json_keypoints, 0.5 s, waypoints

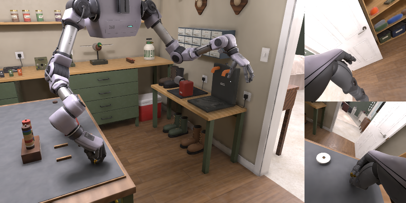R 437 -407 27, 0 0 -100, 60 80 0, 6, tips 15 35 124, 21 54 125, 5 57 126, -11 40 62, -27 38 56. L 592 425 254, 0 0 -100, -100 0 0, 96, tips 15 12 123, 26 -105 124, 5 -106 125, -16 -106 122, -40 -102 103. Base. Camera 1171 -755 584, -69 63 -36, 67 74 0
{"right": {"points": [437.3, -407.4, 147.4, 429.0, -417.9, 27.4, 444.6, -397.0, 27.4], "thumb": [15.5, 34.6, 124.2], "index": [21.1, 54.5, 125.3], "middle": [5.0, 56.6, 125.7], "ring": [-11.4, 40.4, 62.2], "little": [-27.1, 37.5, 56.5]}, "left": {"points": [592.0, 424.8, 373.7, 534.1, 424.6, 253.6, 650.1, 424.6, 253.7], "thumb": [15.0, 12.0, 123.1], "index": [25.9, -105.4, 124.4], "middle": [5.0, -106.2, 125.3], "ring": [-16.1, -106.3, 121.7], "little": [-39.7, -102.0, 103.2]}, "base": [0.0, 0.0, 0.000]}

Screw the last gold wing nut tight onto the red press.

{"right": {"points": [440.0, -410.2, 187.6, 432.6, -417.5, 67.7, 446.4, -403.1, 67.6], "thumb": [16.1, 44.4, 121.4], "index": [21.1, 50.5, 123.9], "middle": [5.0, 50.2, 123.0], "ring": [-11.5, 41.4, 57.7], "little": [-27.1, 38.0, 53.1]}, "left": {"points": [592.1, 424.7, 373.7, 534.1, 424.5, 253.6, 650.1, 424.5, 253.7]}}
